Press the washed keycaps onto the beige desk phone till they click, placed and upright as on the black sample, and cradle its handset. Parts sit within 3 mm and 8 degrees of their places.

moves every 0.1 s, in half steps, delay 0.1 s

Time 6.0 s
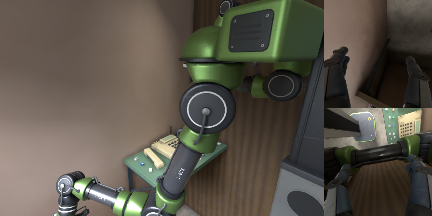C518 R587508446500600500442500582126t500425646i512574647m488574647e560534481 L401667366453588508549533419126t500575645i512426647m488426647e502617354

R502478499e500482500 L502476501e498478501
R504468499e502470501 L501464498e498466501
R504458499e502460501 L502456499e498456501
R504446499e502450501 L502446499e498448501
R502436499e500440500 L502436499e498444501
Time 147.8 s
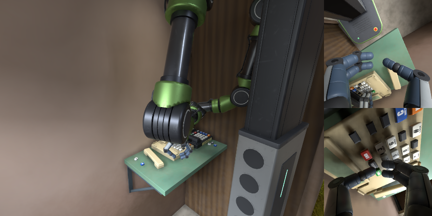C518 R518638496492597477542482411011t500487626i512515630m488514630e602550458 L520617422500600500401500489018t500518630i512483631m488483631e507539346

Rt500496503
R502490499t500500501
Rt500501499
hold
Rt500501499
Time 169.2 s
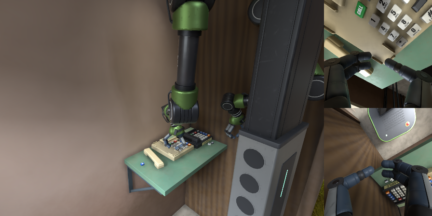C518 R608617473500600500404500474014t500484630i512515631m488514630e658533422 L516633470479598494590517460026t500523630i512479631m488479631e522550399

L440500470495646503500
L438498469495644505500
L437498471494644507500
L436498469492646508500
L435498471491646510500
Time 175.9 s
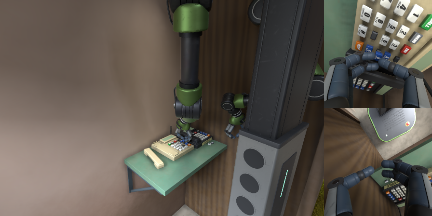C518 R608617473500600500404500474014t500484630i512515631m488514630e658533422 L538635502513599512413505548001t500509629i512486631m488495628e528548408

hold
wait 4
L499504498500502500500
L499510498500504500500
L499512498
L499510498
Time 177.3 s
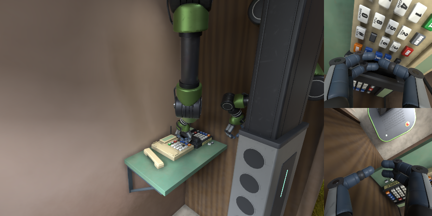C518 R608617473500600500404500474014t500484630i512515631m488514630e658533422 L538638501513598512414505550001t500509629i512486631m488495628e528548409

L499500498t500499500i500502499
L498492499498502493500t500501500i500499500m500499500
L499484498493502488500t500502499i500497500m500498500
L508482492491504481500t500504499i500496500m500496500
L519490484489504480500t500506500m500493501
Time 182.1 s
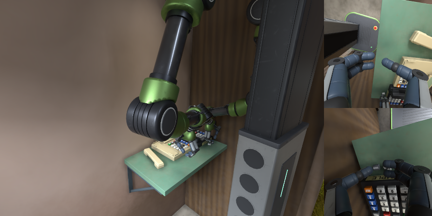C518 R588641509523597500421519441020t500481630i512518631m488518630e619550447 L531617430501600500429500570014t500516630i512485631m488486630e497538348

R500522500
R501516498
R506508491
R513502483
R521500475
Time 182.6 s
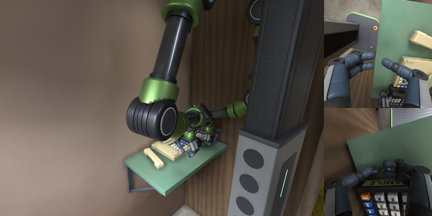C518 R589645508523597500421519441020t500481630i512518631m488518630e617550449 L531617430501600500429500570014t500516630i512485631m488486630e497538348

R527500468
R527500468
R522498473
R515490481
R509484490
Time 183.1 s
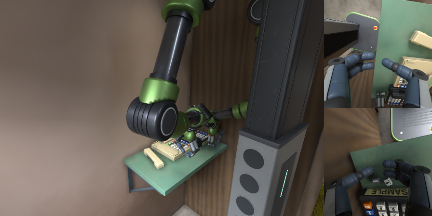C518 R593645503523597500421519441020t500481630i512518631m488518630e622550445 L531617430501600500429500570014t500516630i512485631m488486630e497538348

R503484495
hold
hold
hold
hold
R490492514
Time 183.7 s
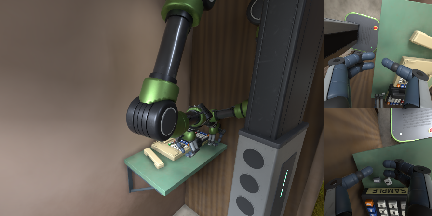C518 R594643502523597500421519441020t500481630i512518631m488518630e624549443 L531617430501600500429500570014t500516630i512485631m488486630e497538348

R481482526
R471476538
R471474538
R478480529
hold
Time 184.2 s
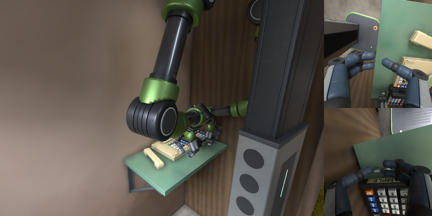C518 R590639507523597500421519441020t500481630i512518631m488518630e621550445 L531617430501600500429500570014t500516630i512485631m488486630e497538348

hold
hold
hold
R502516501
R500530500
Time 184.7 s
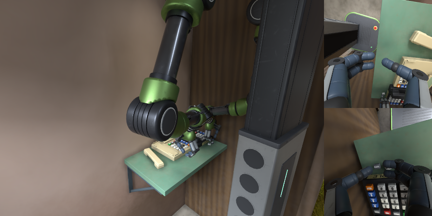C518 R589638509523597500421519441020t500481630i512518631m488518630e620550447 L531617430501600500429500570014t500516630i512485631m488486630e497538348

R500536500
R501532498
R502524499
R502516499
R502508492
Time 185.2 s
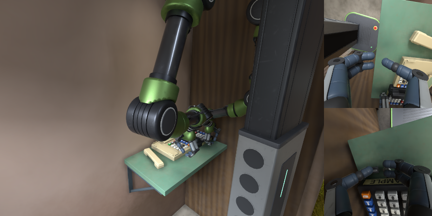C518 R588645509523597500421519441020t500481630i512518631m488518630e617550448 L531617430501600500429500570014t500516630i512485631m488486630e497538348

R502502484
R502500469
R503498457
R503500449
R504500447
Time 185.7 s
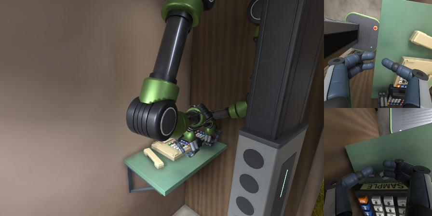C518 R589645504524597500421519441020t500481630i512518631m488518630e619550447 L531617430501600500429500570014t500516630i512485631m488486630e497538348

R503500457
R503498466
R501490480
R501484490
R501484496
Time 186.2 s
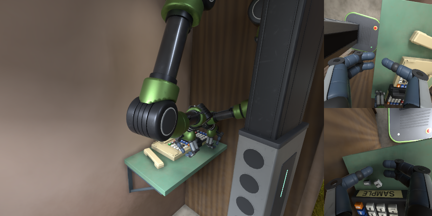C518 R589644496523597500421519441020t500481630i512518631m488518630e624550446 L531617430501600500429500570014t500516630i512485631m488486630e497538348

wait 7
R502500501
hold
hold
R500500500
hold
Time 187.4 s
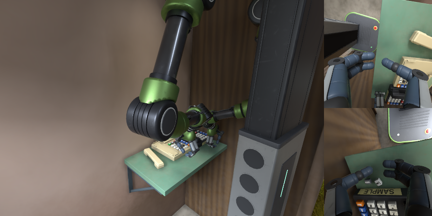C518 R589643496523597500421519441020t500481630i512518631m488518630e625549445 L531617430501600500429500570014t500516630i512485631m488486630e497538348

R500500500
R501496513
R499486535
R500478556
R499474568
R499478558
R500484539
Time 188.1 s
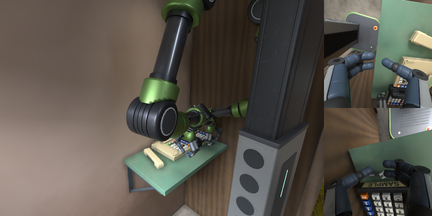C518 R589640503523597499421518441020t500481630i512518631m488518630e622550445 L531617430501600500429500570014t500516630i512485631m488486630e497538348

hold
hold
hold
hold
R501516498
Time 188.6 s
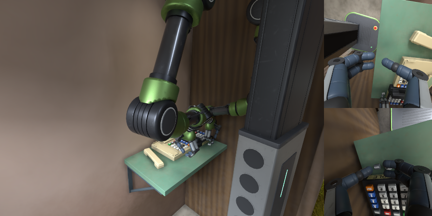C518 R589638508523597500421519441020t500481630i512518631m488518630e620550446 L531617430501600500429500570014t500516630i512485631m488486630e497538348

R501530498
R501536498
R500532500
R500522500
R502514499
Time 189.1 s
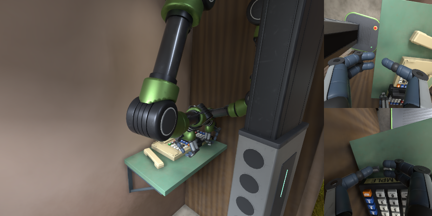C518 R589643508524597500421519441020t500481630i512518631m488518630e618550448 L531617430501600500429500570014t500516630i512485631m488486630e497538348

R506508491
R513504483
R521500475
R525500467
R527500468
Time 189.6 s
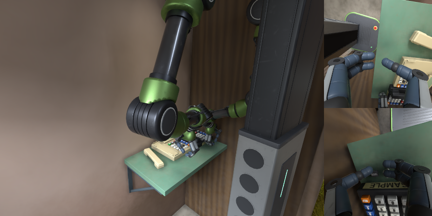C518 R590645507523597500421519441020t500481630i512518631m488518630e619550447 L531617430501600500429500570014t500516630i512485631m488486630e497538348

R522498473
R515490481500502500500
R507484489
R503484495
hold
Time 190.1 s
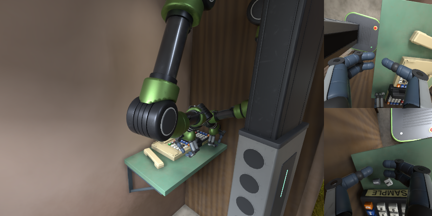C518 R594644501523597500421519442020t500481630i512518631m488518630e624549443 L531617430501600500429500570014t500516630i512485631m488486630e497538348

hold
hold
hold
R491492512
R481482526
R472474536
